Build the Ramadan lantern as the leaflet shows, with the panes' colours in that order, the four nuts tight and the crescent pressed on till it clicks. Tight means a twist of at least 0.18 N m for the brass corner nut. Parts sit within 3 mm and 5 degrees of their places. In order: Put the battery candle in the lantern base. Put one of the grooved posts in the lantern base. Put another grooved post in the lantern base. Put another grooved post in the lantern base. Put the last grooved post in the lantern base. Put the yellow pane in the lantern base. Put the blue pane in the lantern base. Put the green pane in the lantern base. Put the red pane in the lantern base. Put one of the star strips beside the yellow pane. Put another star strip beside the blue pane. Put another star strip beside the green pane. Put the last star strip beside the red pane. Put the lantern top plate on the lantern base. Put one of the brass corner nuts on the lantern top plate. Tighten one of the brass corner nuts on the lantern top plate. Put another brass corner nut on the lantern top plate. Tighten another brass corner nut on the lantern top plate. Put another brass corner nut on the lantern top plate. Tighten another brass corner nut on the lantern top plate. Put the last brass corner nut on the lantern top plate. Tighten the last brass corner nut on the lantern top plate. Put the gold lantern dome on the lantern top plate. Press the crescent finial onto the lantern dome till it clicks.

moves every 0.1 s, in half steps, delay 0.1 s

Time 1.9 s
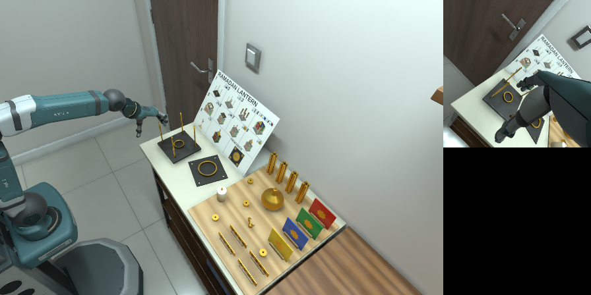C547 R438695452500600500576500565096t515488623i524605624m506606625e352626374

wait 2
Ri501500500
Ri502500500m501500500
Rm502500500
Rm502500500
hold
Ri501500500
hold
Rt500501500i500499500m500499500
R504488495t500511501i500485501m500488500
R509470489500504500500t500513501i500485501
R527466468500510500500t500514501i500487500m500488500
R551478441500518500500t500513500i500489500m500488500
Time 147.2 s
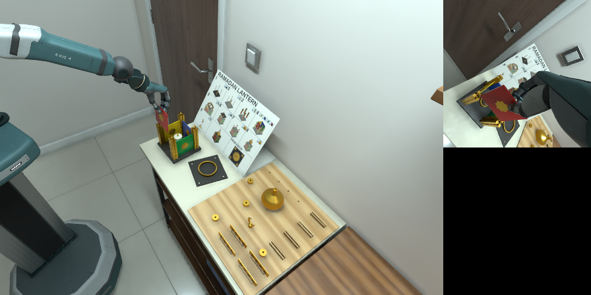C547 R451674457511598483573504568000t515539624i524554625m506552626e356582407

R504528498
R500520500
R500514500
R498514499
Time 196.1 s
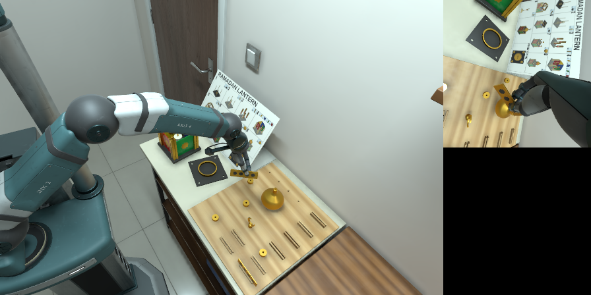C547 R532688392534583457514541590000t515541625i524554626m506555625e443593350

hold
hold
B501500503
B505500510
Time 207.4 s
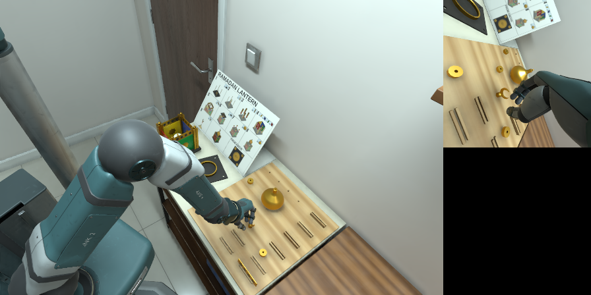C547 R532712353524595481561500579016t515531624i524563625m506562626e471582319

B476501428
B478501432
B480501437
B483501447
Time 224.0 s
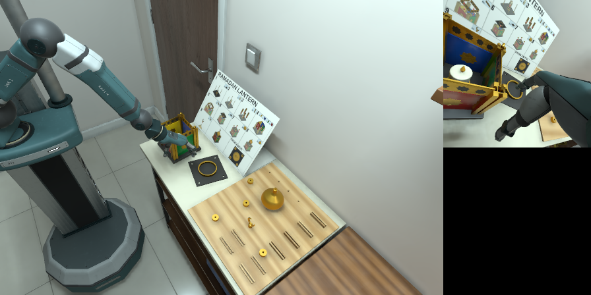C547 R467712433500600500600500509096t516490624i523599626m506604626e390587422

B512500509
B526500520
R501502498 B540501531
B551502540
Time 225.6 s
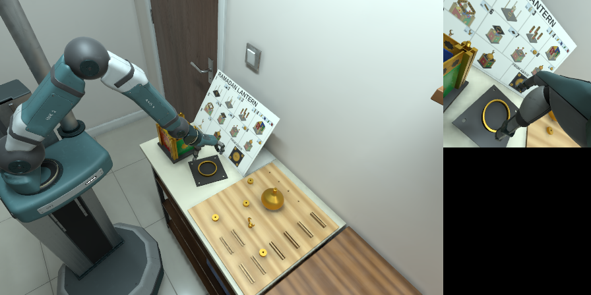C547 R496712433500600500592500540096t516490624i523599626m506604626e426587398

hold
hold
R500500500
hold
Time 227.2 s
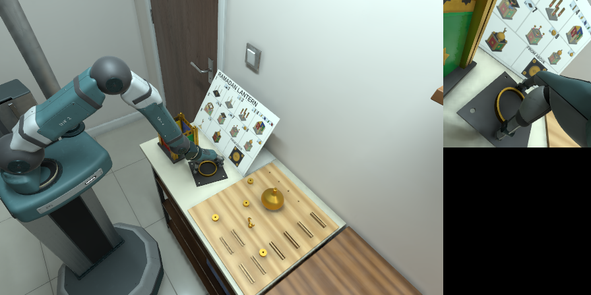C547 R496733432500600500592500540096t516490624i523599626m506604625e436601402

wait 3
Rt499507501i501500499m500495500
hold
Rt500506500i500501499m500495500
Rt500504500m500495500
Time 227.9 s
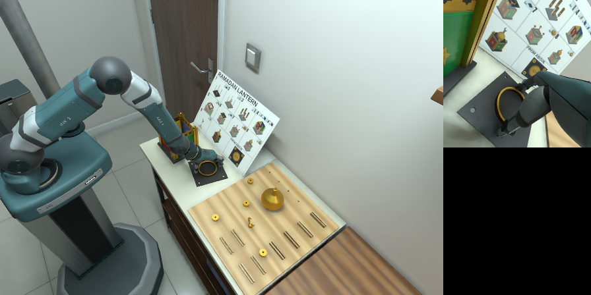C547 R496733432500600500592500540089t515495625i524597627m506601625e436601402

Rt500504500i500503498m500495500
Rt500505500i500507498m500495500
Ri500508498m500495500
Rt500499500m500495500
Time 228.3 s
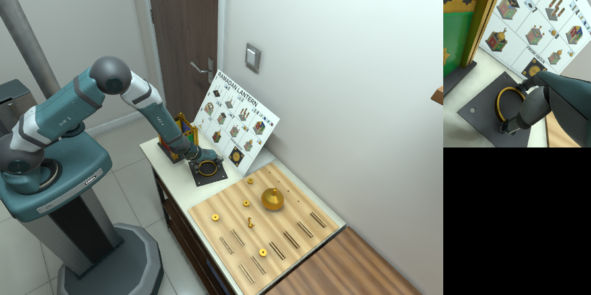C547 R496733432500600500592500540081t515500625i523596627m506595625e436601402

Rm500495500
Rt500506500i500499500m500498500
Rt501518501i500493502m500494500
Rt501527499i500489503m500488499
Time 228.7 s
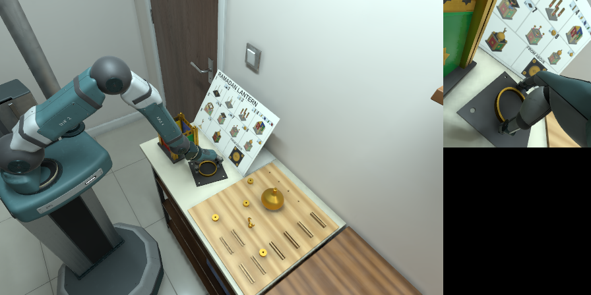C547 R496733432500600500592500540083t515500624i523603625m506592625e436601402

R502492501t501527499i500489503m500486499
R502476501i500491501m500482498
R501454498
R498436499t500525498i499493501
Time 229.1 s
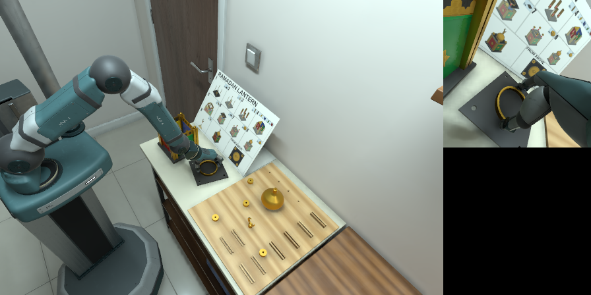C547 R496731432500600500592500540075t516505625i524596627m506594625e435599401

R500416500i499494501
R500400500
R497392503
R492392506
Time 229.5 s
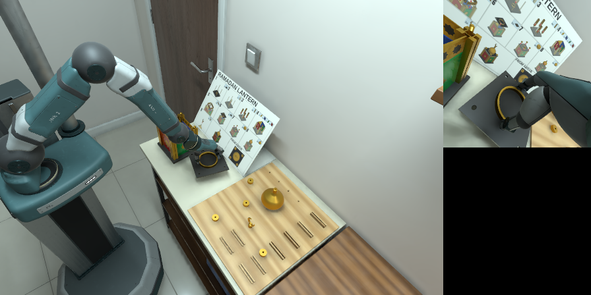C547 R496715432500600500592500540075t516505625i523595627m506594625e428588398

R479400519500494500500
R460414537500490500500
R442434555500484500500
R431454567500480500500
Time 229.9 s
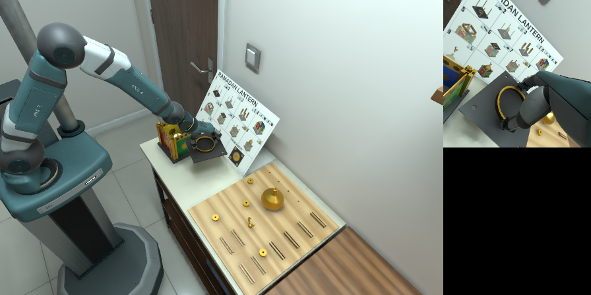C547 R492695435501600500590499543075t516505625i523595627m506594625e415576395

R423466574499478502500
R422470575502478501500
R423472574502478501500
R426476571500480500500
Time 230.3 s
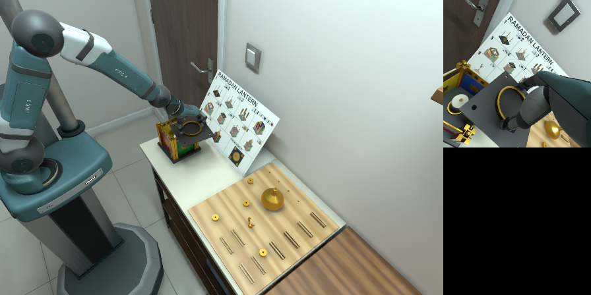C547 R478687449501600500583499556075t516505625i523595627m506594625e405571396

R441490560500484500500
R463512540502490501500
R481522518
R493514508500498500500
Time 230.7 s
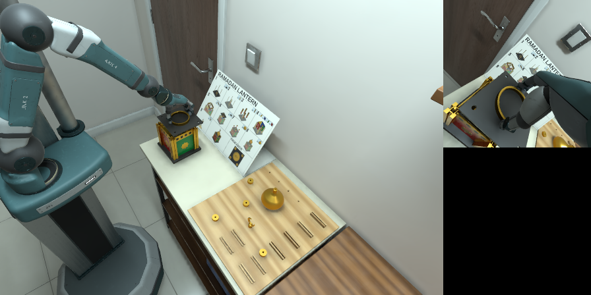C547 R466686460501600500576499565075t516505625i523595627m506594625e400570399

hold
hold
hold
hold
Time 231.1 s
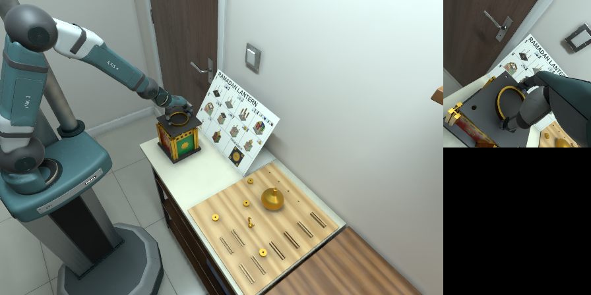C547 R466688461500600500575500566075t516505625i523595627m506594625e401571400

hold
Rt499525498i500494501
hold
hold
B496500500
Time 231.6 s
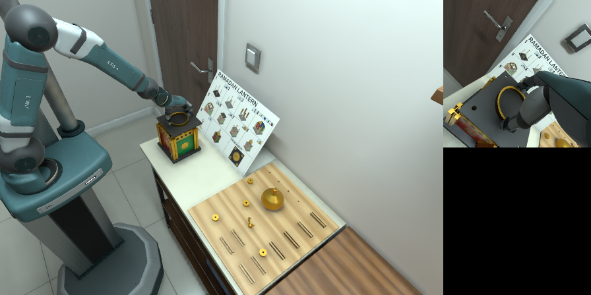C547 R466688461500600500575500566075t515505625i524595627m506594625e401571400

B486500500
B477500501
B477500501
hold
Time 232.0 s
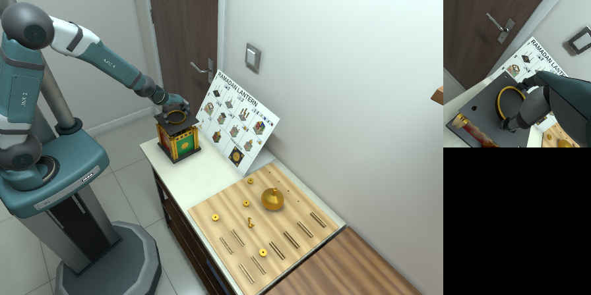C547 R461688465500600500576500566075t515505625i524595627m506594625e397571403

hold
R505498494
hold
R493496505500500500500
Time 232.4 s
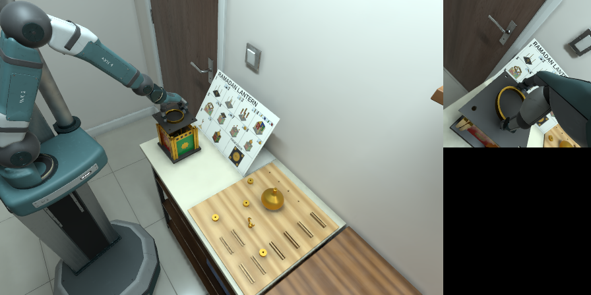C547 R460688466500600500575500566075t515505625i524595627m506594625e395571405

hold
hold
hold
hold
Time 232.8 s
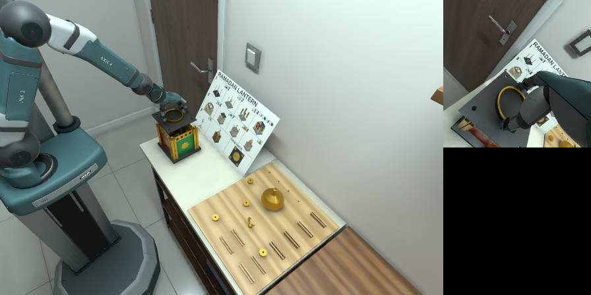C547 R460688466500600500576500566075t515505625i524595627m506594625e395571405

R504500493
R510506485498502499500
R512514484
R508520488
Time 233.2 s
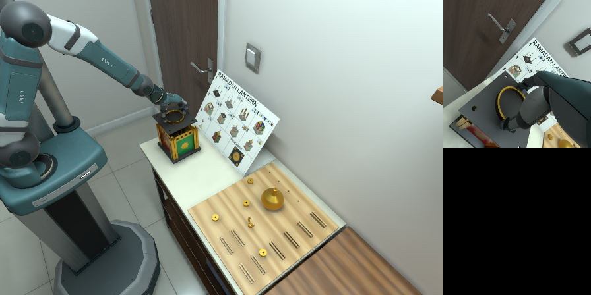C547 R461689465501600500576500565075t515505625i524595627m506594625e395571405

R505514494
R501506496
hold
hold
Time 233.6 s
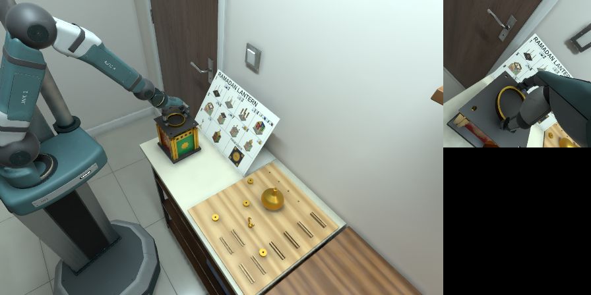C547 R461692464501600499576500565075t515505625i524595627m506594625e397572406

R500506500
R500516500
R500518500
R500514500
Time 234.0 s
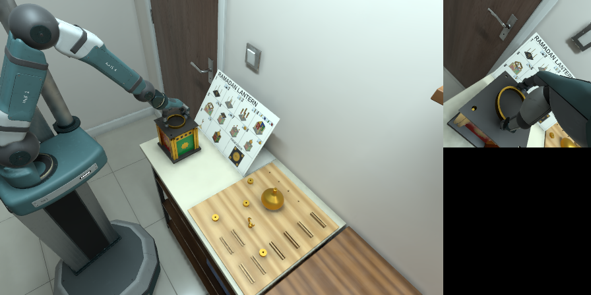C547 R462694464501600499576500565075t515505625i524595627m506594625e398573407

hold
Rt501525498i499494501
hold
hold
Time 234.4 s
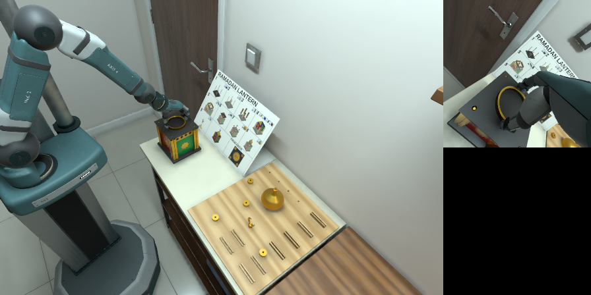C547 R462695464501600499576500565075t515505625i523595627m506594625e399574408

R498502499
R498506499
R498508499
R498508499
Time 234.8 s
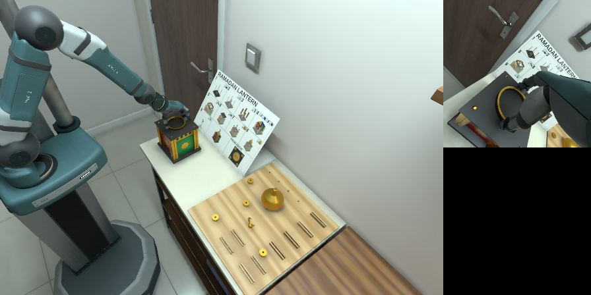C547 R462696464501600499576500565075t515505625i523595627m506594625e400574408

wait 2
R501500498
hold
R500502497t501518499i499495501m500486499
R500500497t500506500i500498500m500495500
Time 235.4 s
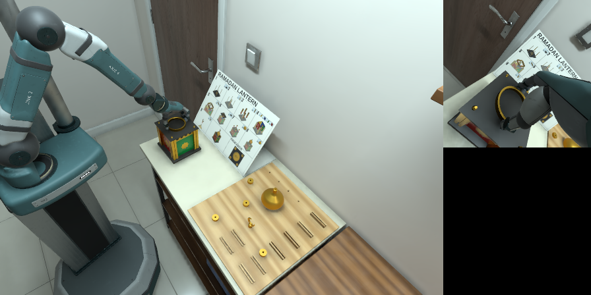C547 R461697464501600499576500565075t515505625i523595627m506594625e400574409

Rt500499500i500501500m500501500
R501498498t500497500i500503499m500503500
R501492498t500495500i500503499m500505500
R500476500t500486499i500506499m500510500
R503462497500500500500t500488499i500506499m500508500
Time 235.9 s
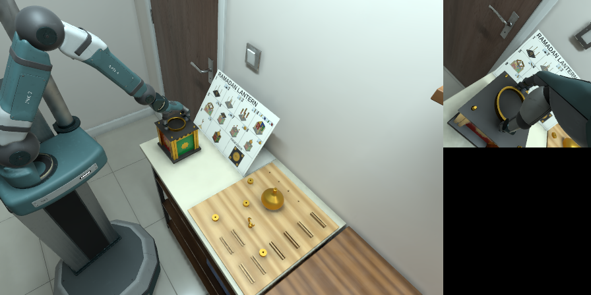C547 R462696464501600499576500565084t515500625i523599626m506599625e400574408

R524460484498502499500t500493499i500505499m500504500
R549468468497508497500i500501500
R573488455497512497500
R587506448497514497500
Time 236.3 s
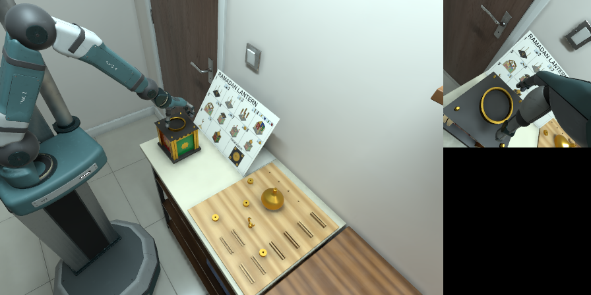C547 R468689460502600498578500562096t515490624i524604625m507605625e398572405

R592516442495512496500
R594516441495512496500
R595516439495512496500
R596516438495512496500
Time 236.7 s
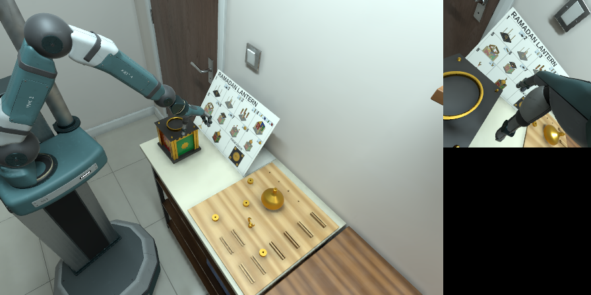C547 R486692449503600495584500555096t515490624i524604625m507605625e407576403

R595518439495510496500
R595516439495510496500
R593516438495508496500
R593516438495508496500
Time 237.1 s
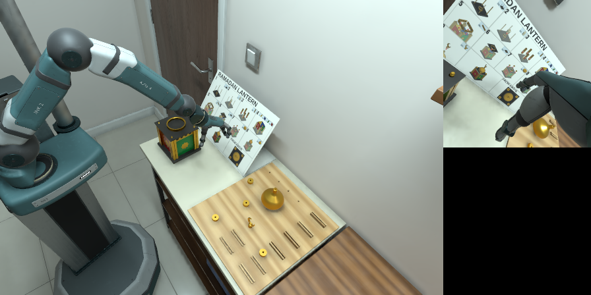C547 R506695437505600491588500548096t515490624i524604625m507605625e417583400

R594518441495508496500
R594518441495508496500
R594518441495506496500
R589522442495506496500
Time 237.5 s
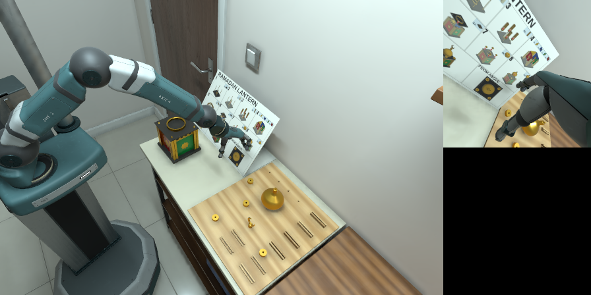C547 R525699425505599488590500543096t515490624i524604625m507605625e428592397

R581540449495504496500
R566562457495502496500
R542582473497502497500
R519590487
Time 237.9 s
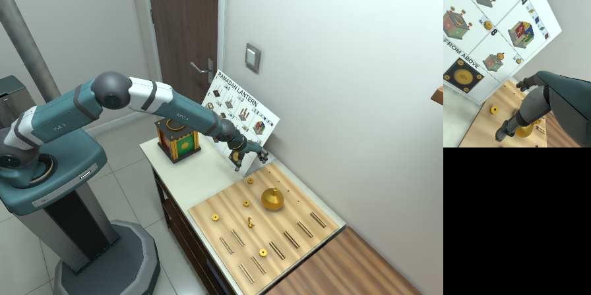C547 R540709415506599484591501541096t515490624i524604625m507605625e438607394

R505576497
R501556498
R500528500
hold
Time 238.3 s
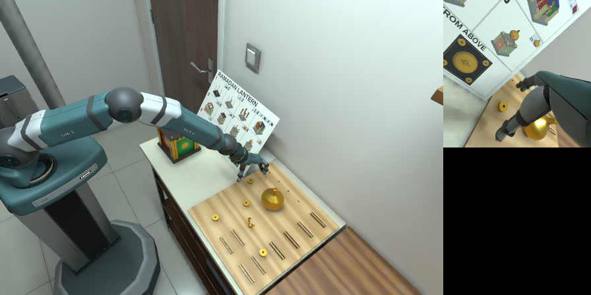C547 R542723414507599484591500541096t515490624i524604625m507605625e443618394

hold
hold
R500512500t500505501i500495500m500494500
R502526501t500511501i500489500m500488500
R502532501t500513500i500488500m500488500
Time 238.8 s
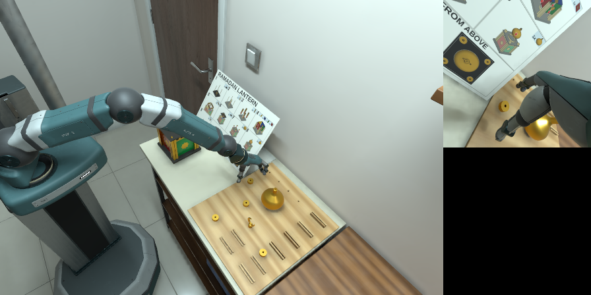C547 R542724414507598484591500541096t515491624i523602625m507603625e443619394

R502528501t500510500i500489500m500488500
R499526502t500510500i500488500m500488500
R500520500t500512500i500488500m500488500
R500512500t500511500i500489500m500488500
